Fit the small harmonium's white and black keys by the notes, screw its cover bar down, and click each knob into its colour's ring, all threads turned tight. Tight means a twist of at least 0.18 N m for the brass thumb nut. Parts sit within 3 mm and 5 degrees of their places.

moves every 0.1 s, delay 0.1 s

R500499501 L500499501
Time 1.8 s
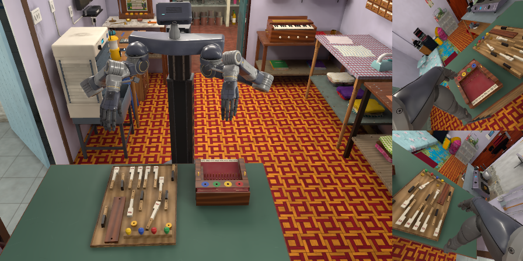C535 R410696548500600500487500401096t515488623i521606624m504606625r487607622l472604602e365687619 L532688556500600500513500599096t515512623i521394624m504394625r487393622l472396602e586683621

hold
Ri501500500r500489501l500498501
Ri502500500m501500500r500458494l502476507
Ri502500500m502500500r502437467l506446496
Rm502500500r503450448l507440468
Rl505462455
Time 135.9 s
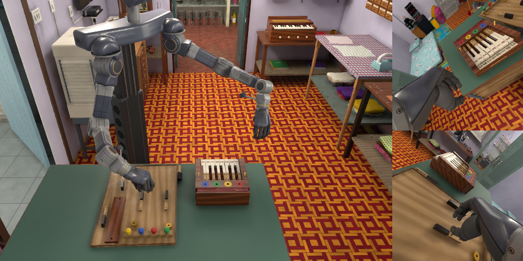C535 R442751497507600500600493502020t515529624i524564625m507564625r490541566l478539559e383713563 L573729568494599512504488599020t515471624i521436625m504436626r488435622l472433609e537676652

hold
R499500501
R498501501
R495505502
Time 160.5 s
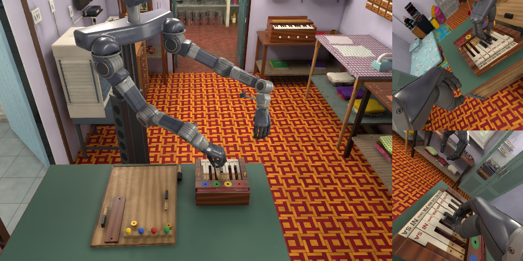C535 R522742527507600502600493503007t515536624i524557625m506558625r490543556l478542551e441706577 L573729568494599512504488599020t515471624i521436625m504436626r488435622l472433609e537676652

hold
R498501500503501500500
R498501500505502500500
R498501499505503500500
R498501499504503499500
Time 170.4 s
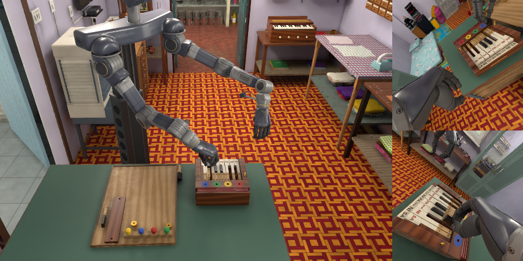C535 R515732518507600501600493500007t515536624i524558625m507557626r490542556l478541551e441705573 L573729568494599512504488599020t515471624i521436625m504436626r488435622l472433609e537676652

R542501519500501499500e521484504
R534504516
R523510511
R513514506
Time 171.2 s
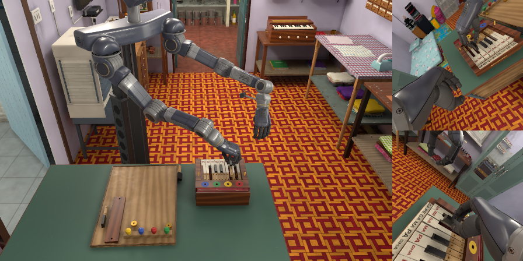C535 R539740528507600500600493499007t515536624i524558625m507557626r490542556l478541551e450698574 L573729568494599512504488599020t515471624i521436625m504436626r488435622l472433609e537676652

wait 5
R498499500
hold
hold
R498499500
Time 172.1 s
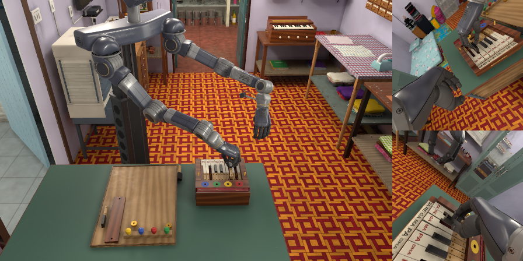C535 R539742527507600500600493499007t515536624i524558625m507557626r490542556l478541551e450699574 L573729568494599512504488599020t515471624i521436625m504436626r488435622l472433609e537676652

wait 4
R498500501499499500500
R498501502498498500500
R498501502498498500500
R498501501499498499500
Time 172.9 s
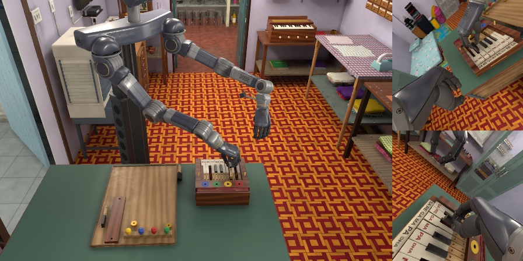C535 R539742528507600498600493501007t515536624i524558625m507557626r490542556l478541551e450699574 L573729568494599512504488599020t515471624i521436625m504436626r488435622l472433609e537676652

R499502500
R498503500
R498503500
R498504500
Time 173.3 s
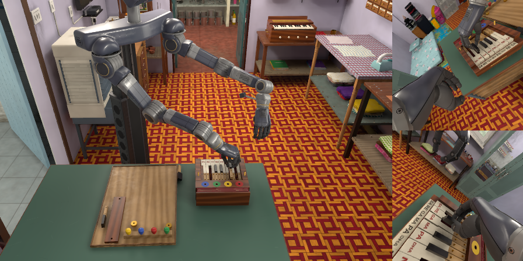C535 R539743528508600498600492502007t515536624i524558625m507557626r490542556l478541551e449699574 L573729568494599512504488599020t515471624i521436625m504436626r488435622l472433609e537676652

R499504500
R499504500
R498503500499500500500
R498504501
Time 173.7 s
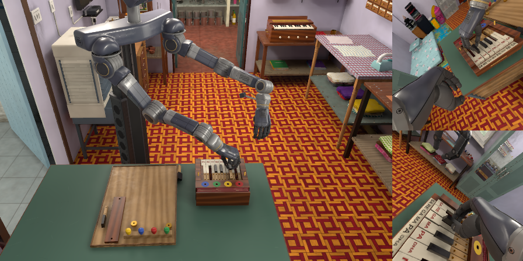C535 R539745528508600498600492502007t515536624i524558625m507557626r490542556l478541551e449699574 L573729568494599512504488599020t515471624i521436625m504436626r488435622l472433609e537676652

R499504501
R499503500
hold
hold
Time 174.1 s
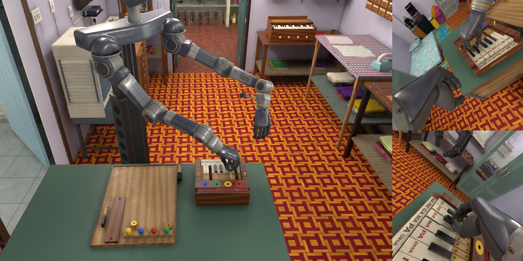C535 R539747528507600497600493502007t515536624i524558625m507557626r490542556l478541551e449700574 L573729568494599512504488599020t515471624i521436625m504436626r488435622l472433609e537676652

hold
R498500501t501506498i499497499m500496498
Rt501500500i500499500m500499500
R499500500t500499500i500502500m500502500
R499498500t500498500i500503500m500503500
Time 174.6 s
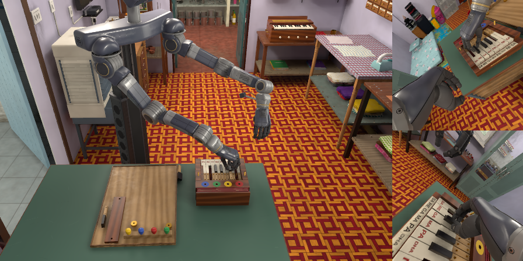C535 R539748528508600497600493502008t515535625i524558626m507558626r490542556l478541551e449700574 L573729568494599512504488599020t515471624i521436625m504436626r488435622l472433609e537676652

R498491500t500497500i500504500m500504500
R498482500t500495500i500505500m500506500r500499502l500499501
R497472500500501500500i500503500r501497503l501497503
R492466498500505500500r500499506l501498505
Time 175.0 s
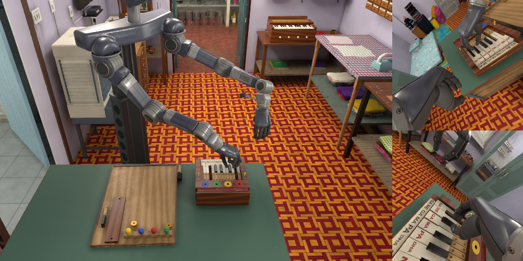C535 R538742528507600497600493502018t515531625i524563625m507563626r490542557l478541552e449700574 L573729568494599512504488599020t515471624i521436625m504436626r488435622l472433609e537676652

R479472491500514500500m500500499r500499504l501499503
R465484485501523500500r500500503l500500502
R456493480501528500500r500500502l500500502e479518517
R453498478500531500500r500500502
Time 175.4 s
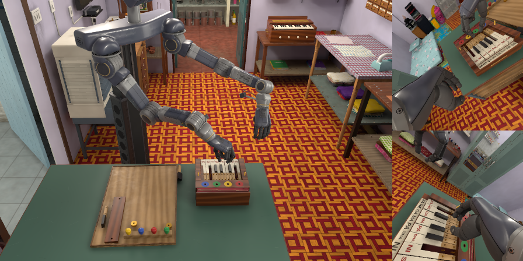C535 R528732523507600496597492477020t515529625i524564625m507564625r490540562l478539556e445704578 L573729568494599512504488599020t515471624i521436625m504436626r488435622l472433609e537676652

R453500478500532500500r500500502l501500502
R453500478500532500500r500500502l501500502
R453500478500532500500r500500502
R453501478500533500500r500500502
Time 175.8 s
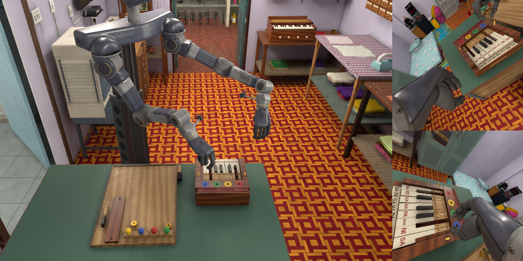C535 R507732514505600493575492435020t515529625i524564625m507564625r490540565l479539559e435711585 L573729568494599512504488599020t515471624i521436625m504436626r488435622l472433609e537676652

R453501478500533500500l500500501
R453500478500532500500
R453501478500532500500e498501504
R454502479500532500500e502499503
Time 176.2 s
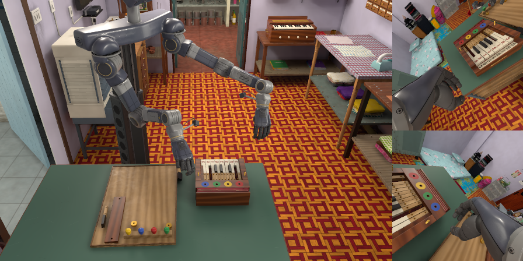C535 R486732505502600492535491407020t515529625i524564625m507564625r490540566l479539560e429714588 L573729568494599512504488599020t515471624i521436625m504436626r488435622l472433609e537676652

R453504479500532500500
R453506478500532501500
R453508478500532501500
R454509478500532500500
